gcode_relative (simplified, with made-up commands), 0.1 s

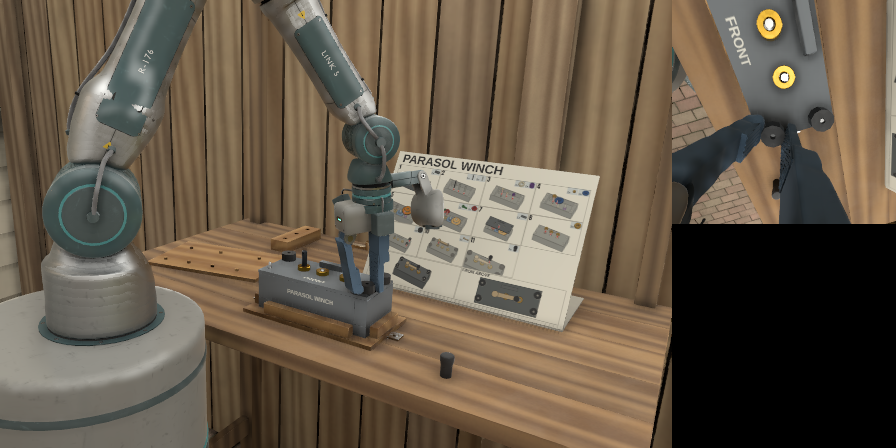R 415 -194 97, 8 -3 -100, 94 -34 9, 26. Base. Camera -322 -802 465, 70 66 -27, 70 -72 4

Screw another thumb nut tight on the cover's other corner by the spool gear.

G91 G1 X-2.1 Y-1.9 Z-0.5 A0.1 B0.1 C-11.9 S21.2
